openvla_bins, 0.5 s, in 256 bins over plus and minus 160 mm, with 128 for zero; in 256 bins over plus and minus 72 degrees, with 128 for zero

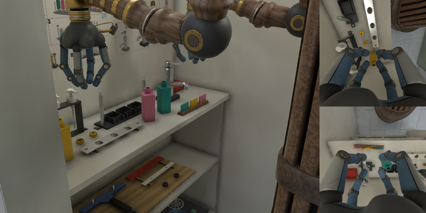R 135 -199 1236, 1 93 37, -99 5 -10, 57, tips 0 -38 179, 38 0 179, 0 39 179, -39 0 179. L -225 -78 943, 1 93 37, 100 1 -6, 35, tips 0 27 179, 27 0 179, 0 -27 179, -27 0 179. Base. Camera 1354, -1 -93 -37

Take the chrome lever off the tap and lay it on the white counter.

128 128 129 128 128 128 75 128 128 128 128 128 128 128 128 128 128 128 128 128 128 129 128 128 128 45 128 128 128 128 128 128 128 128 128 128 128 128 188 65 140
